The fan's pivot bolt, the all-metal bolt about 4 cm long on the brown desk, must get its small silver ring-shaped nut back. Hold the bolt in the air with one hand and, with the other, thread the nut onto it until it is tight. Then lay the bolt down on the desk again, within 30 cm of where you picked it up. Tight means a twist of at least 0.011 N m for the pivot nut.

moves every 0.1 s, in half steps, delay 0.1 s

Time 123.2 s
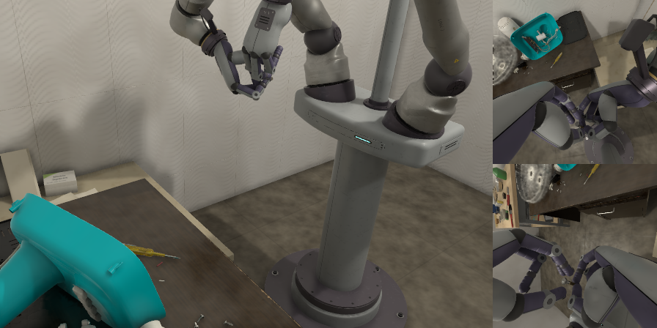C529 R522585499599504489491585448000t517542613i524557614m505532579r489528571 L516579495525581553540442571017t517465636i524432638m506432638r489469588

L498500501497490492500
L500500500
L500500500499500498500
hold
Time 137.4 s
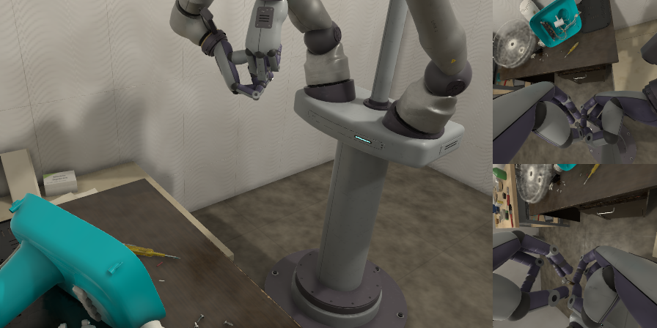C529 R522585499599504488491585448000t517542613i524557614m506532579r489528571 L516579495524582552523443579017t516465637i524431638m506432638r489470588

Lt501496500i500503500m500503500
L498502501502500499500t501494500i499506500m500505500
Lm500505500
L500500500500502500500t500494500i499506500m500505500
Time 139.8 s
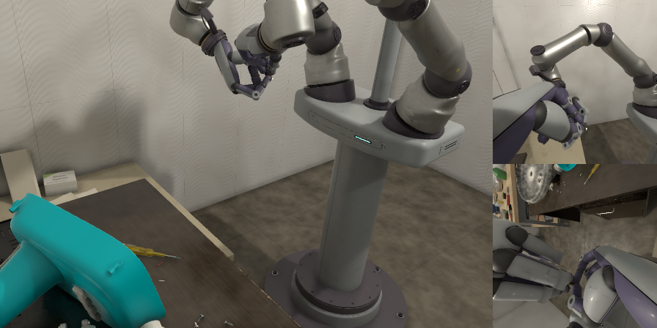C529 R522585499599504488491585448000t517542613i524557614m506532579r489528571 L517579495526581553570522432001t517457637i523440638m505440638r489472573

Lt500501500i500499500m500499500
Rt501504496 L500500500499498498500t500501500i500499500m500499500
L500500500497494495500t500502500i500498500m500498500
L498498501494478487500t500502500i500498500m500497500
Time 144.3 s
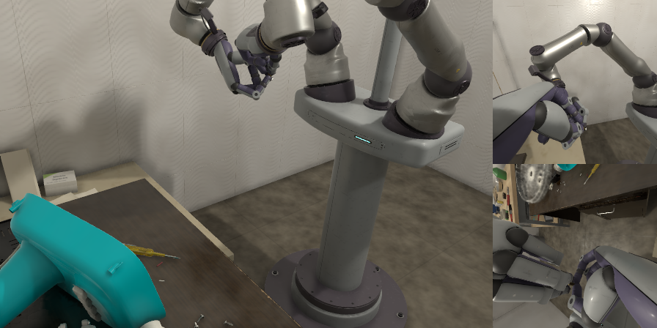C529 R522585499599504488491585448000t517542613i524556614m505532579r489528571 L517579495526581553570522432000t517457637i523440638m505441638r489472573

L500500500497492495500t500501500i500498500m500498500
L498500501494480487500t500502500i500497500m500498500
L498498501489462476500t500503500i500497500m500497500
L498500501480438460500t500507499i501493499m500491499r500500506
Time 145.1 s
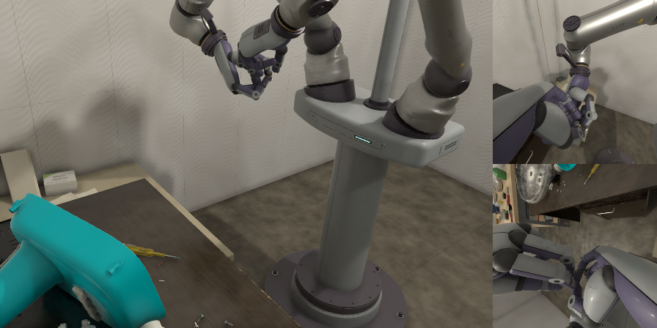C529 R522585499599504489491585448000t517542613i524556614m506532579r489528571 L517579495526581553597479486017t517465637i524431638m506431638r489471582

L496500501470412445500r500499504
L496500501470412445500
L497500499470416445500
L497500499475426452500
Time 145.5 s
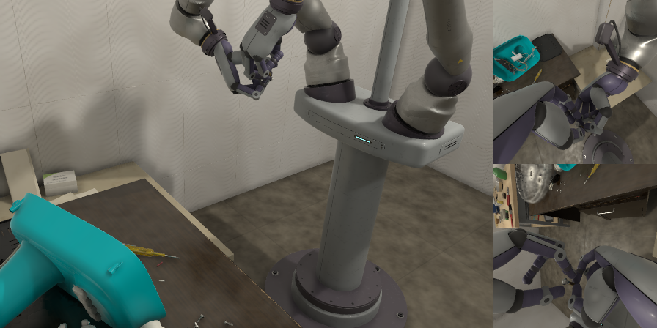C529 R522585499599504489491585448000t517542613i524556614m506532579r489528571 L516579495525581553568446550017t517465637i524431637m506432638r489470588

L498500501480442463500
L500502500487468477500
L500502500496490491500
hold
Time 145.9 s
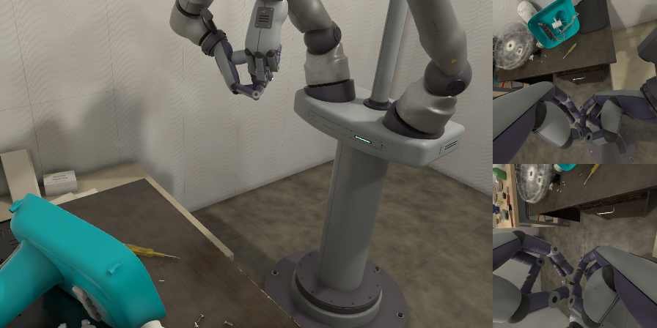C529 R522585499599504488491585448000t517542613i524556614m506532579r489528571 L516579495524582552524443579017t517465637i524431637m505432638r489469588

hold
Lt500496500i500504500m500506499
hold
Lt500496500m500505500
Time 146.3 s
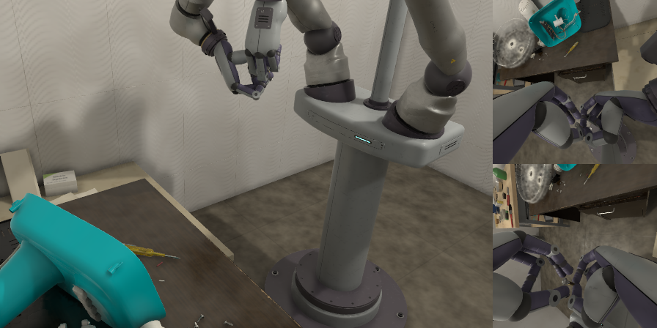C529 R522585499599504488491585448000t517542613i524556614m505532579r489528571 L516579495525582552523443579013t517463637i524433638m506435638r489469588

Lt500496500i500504500m500504500
L500500500501504502500i500504500m500504500
L500500500503508505500t500498500i500504500m500505500
L500500500508524516500t500502500i500504500m500505500
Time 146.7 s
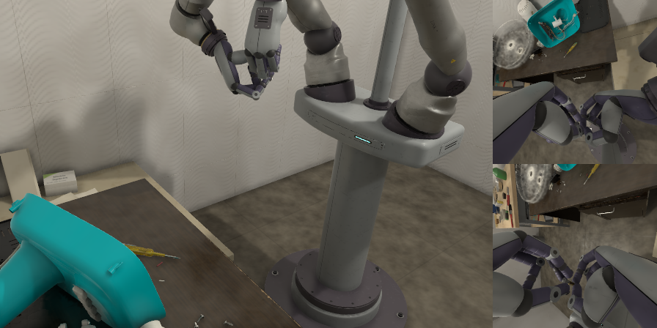C529 R522585499599504488491585448000t517542613i524556614m506532579r489528571 L516579495525582552526443578005t517460637i523438638m505440638r489469588

L500500500515546529500i500504500
L502500499520566544500i500504500
L503498501526580552500t500494499i500499500m500501499r500500499
L503498501528586556500t500490498i500500499m500501499r500501495
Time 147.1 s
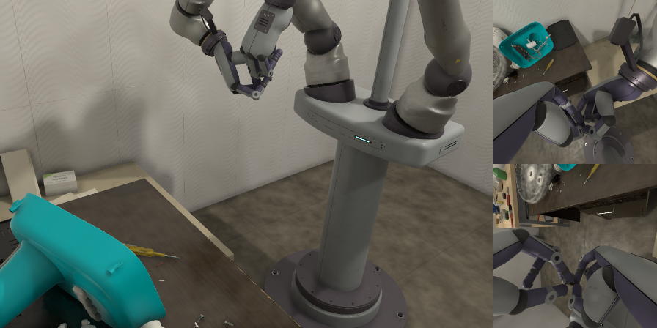C529 R522585499599504488491585448000t517542613i524556614m505532579r489528571 L516579495526581552566446552003t517463637i523442638m506444638r489469588

L500498500528586559500
L502498499528588559500i500504498m500503498r500501495
L502500499529588557500t500495498r500501495
L502500499529590557500r500501495
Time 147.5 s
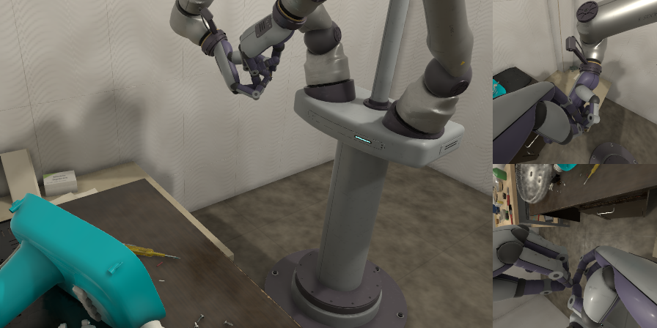C529 R522585499599504488491585448000t517542613i524556614m505532579r489528571 L516579495526582552597477489000t517458637i523439637m505443637r489470583

L502498499528586556500m500503499r500501495
L502500499526570545500i500504499r500501495
L502502499520552533500r500501495
L503500501511528517500
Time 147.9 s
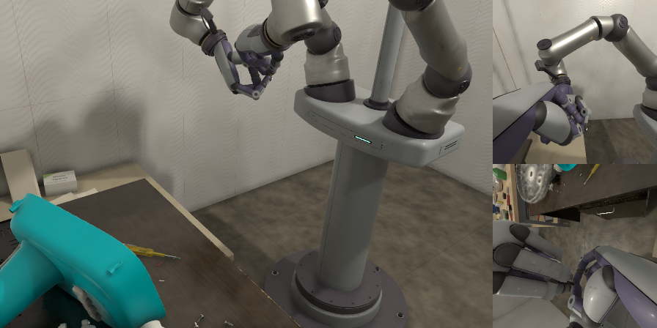C529 R522585499599504488491585448000t517542613i524556614m506532579r489528571 L517579495525581553576517437000t517459636i523440637m505444637r489472576

Lm500502499r500500497
Rt501507494i500497499 Lt499497499i500503499m500501499r500499499
Lr500499501
Li500502500m500501500r500500502
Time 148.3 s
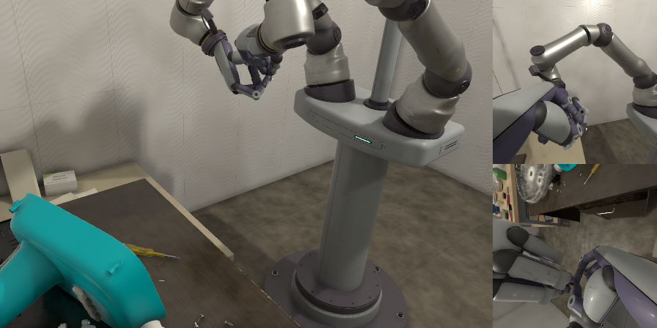C529 R522585499599504489491585448000t517542613i524556614m505532579r489528571 L517579495526581553570523432001t517459636i523440638m506444637r489472573

Lt500499500i500501500m500501500r500501500
Lt501500500i500499500m500500499
L500500500499498498500t501501500m500499500
L500500500497492495500t500502500i500498500m500498500
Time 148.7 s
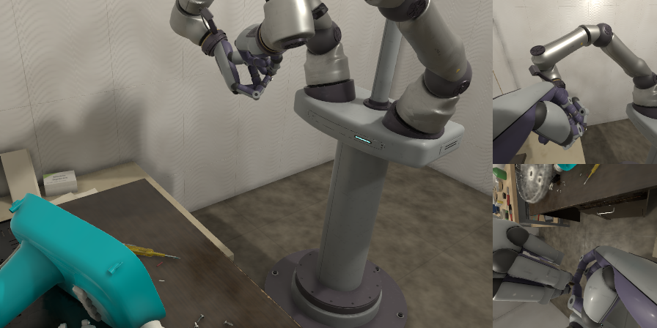C529 R522585499599504489491585448000t517542613i524556614m505532579r489528571 L517579495526581553570522432002t517460637i523439638m506443637r489472573

L500500500493478486500t500503500i500498500m500497500
L498500501488460475500t500506500i501494500m500492500r500500502
L498498501480438460500t500504500i501493499m500489500r500499508
L498498501475422449500m500490500r500498510
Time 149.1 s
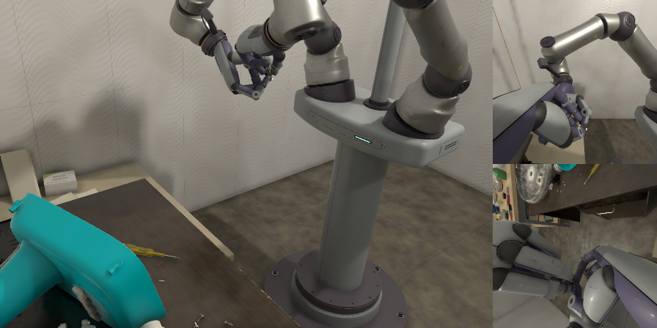C529 R522585499599504488491585448000t517542613i524556614m505532579r489528571 L517579495526581553585507448012t517464637i524434638m506437637r489472574

L500500500472414444500t499500500i500499500m500496500r500498510
L497500499470414445500r500498507
L497498499470412445500m500501500r500499505
L497500499471410443500m500501500
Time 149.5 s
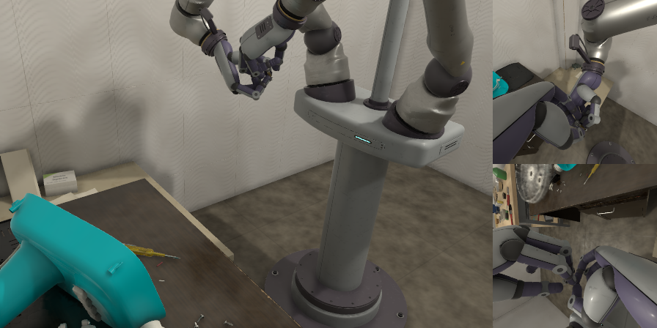C529 R522585499599504489491585448000t517542613i524556614m506532579r489528571 L516579495526581553592463511017t516465637i524432638m506431638r489470586

L497502499471412443500
L496502501470416445500
L497500499476428454500
L498500501480442463500
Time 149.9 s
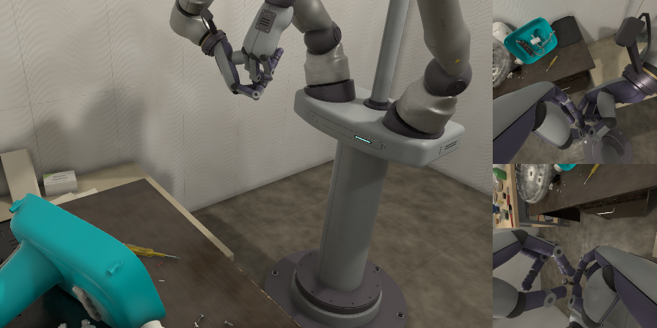C529 R522585499599504489491585448000t517542613i524556614m505532579r489528571 L516579495524581553546442567017t516465637i524432638m505432637r489470588

L500502500487468477500
hold
hold
hold
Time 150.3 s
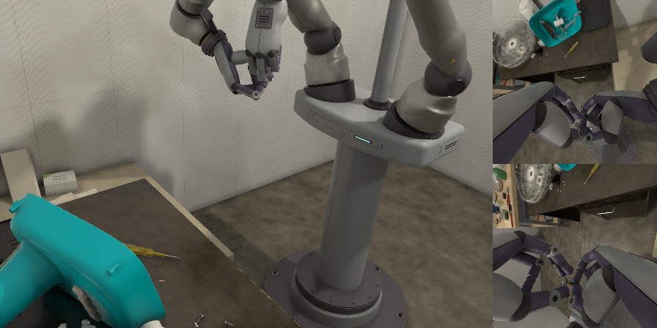C529 R522585499599504488491585448000t517542613i524556614m505532579r489528571 L516579495525582552523443579017t516465637i524432638m506432637r489470588

Lt500498500i500503500m500502500
L498500501t500496500i500505500m500504500
Lm500504500
Lt500496500i500505500m500504500
L500500500501502502500t500496500i500505500m500504500
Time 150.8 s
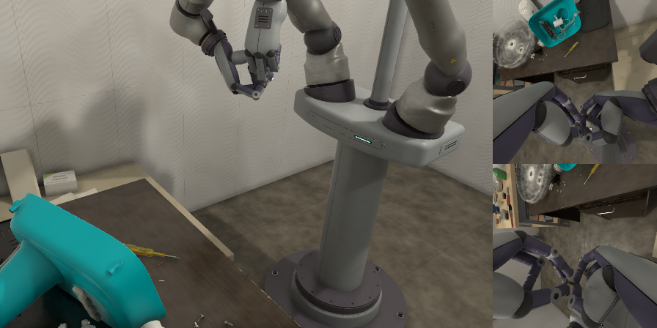C529 R522585499599504488491585448000t517542613i524556614m505532579r489528571 L516579495525582552524443579009t516462637i524436638m506435637r489470588

L500500500503508505500t500496500i500505500m500504500
L502500499508526516500t500501500i500505500m500504500
L502500499515546529500t500502500i500501500m500505500
L503500501522566543500t500496499i500501499m500500499
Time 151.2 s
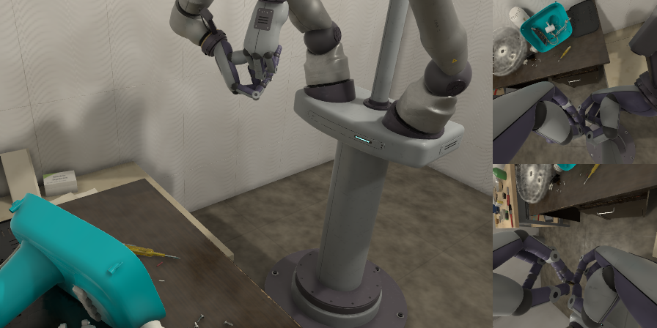C529 R522585499599504488491585448000t517542613i524556614m506532579r489528571 L516579495525582552539442572004t516461637i523441638m506440638r489470588

L501498502526580552500t501490498i500502499m500500499r500500497
L503498501527586557500i500503499r500502495
L502498499528588559500t500493498i500504499m500502499
L502498499529586557500i500505498m500503498r500501495
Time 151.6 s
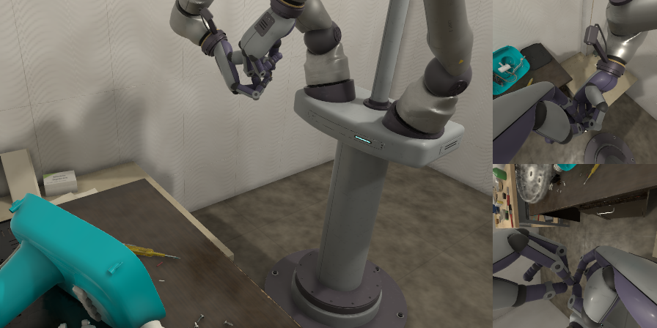C529 R522585499599504488491585448000t517542613i524557614m505532579r489528571 L516579495526581552588457523002t517458637i523440638m506439638r489471584

Ri500497499 L502500499530588559500r500501495
Rt501505495i500498499 L502500499530588559500r500501495
L501500497528586556500m500503499r500501495
L501500497524572546500
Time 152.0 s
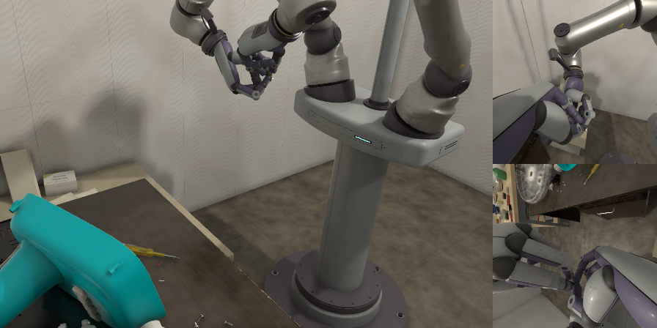C529 R522585499599504488491585448000t517542613i524557614m506532579r489528571 L517579495526581553590499457001t516458637i523442638m506439637r489472578

L502500499518552534500r500500496
L502500499510528518500
hold
Lt500495498i500503499r500499498
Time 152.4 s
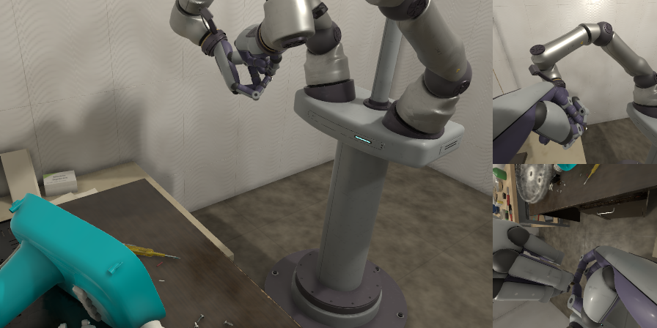C529 R522585499599504488491585448000t518542613i524557614m506532579r489528571 L517579495526581552570522432001t516458637i523442638m506439637r489472574

Lt500496499i500502499m500502499r500499500
Lt500497499
Lt500499500i500501500m500501500r500500501
Lt501500500i500499500m500499500r500501500
L500500500499498498500t500501500i500499500m500498500r500501500
L500500500499492496500t500502500i500498500m500498500
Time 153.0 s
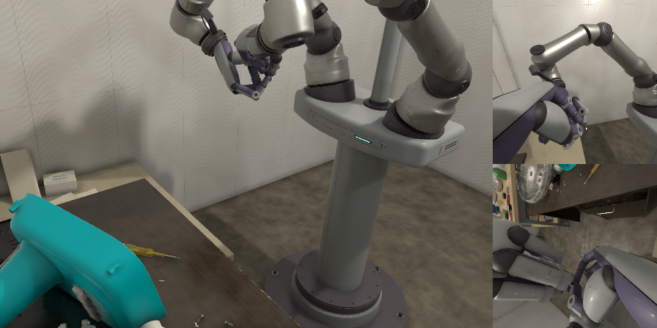C529 R522585499599504489491585448000t518542613i524557614m506532579r489528571 L517579495526581553570522432003t516459637i523441638m506439638r489472574

L500500500494478487500t500503500i500498500m500498500
L500500500488462475500t500505500i501493500m500495500r500500502
L499498503480440460500i501493500m500495500r500499508
L498500501475420449500r500498510
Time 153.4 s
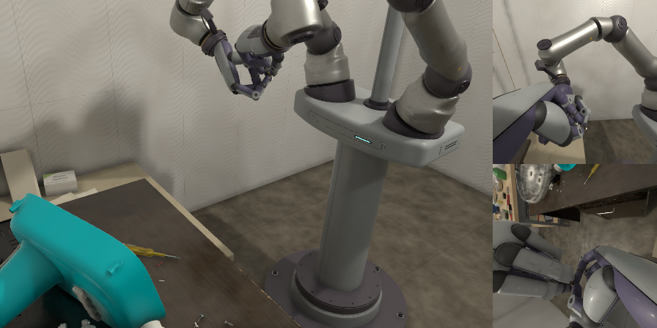C529 R522585499599504489491585448000t518542612i524557614m505532579r489528571 L517579495526581553581511443010t516462637i523437638m506435638r489472574

L498498501472412444500r500498510
L497500499471410443500r500498507
L497500499469410444500
L497500499469412444500r500499502
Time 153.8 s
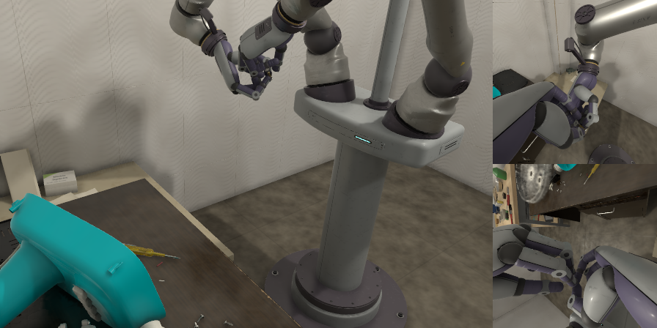C529 R522585499599504489491585448000t518542612i524557614m506532579r489528571 L516579495526580554595468502017t516465637i524432638m505432638r489470586

L496500501472414444500
L496500501472416444500
L498500501473426450500
L500502500479442461500
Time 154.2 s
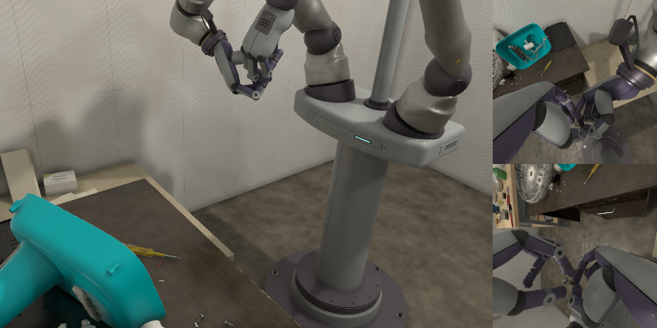C529 R522585499599504489491585448000t518542612i524557614m506532579r489528571 L516579495525581553553443562017t516465637i524432638m505432638r489469588

L500502500488468479500
L500502500497490492500
hold
hold
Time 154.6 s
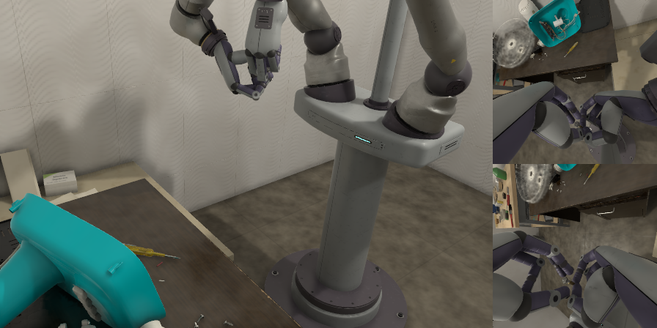C529 R522585499599504488491585448000t518542612i524557614m505532579r489528571 L516579495524582552524443579017t516465637i524432638m506432638r489469588

Lt500497500i500503500m500503500
L498500501t500495500i500505500m500505500
Lt500495500m500505500
Lt500495500i500505500m500505500
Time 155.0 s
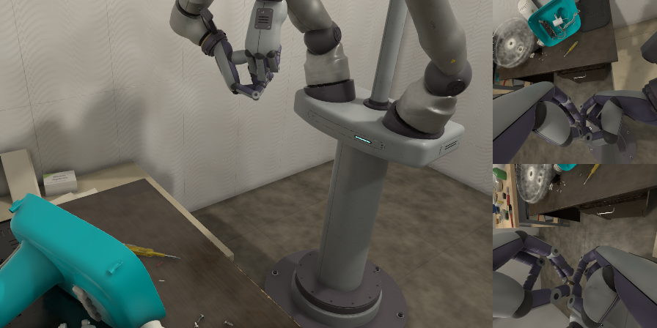C529 R522585499599504488491585448000t518542612i524557614m505532579r489528571 L516580495525582552524442578010t517462637i524435638m506435638r489469588

Lt500495500i500505500m500505500
Lt500495500i500505500m500505500
Lt500500499i500501500m500505500
Lt500496498i500502499m500501499
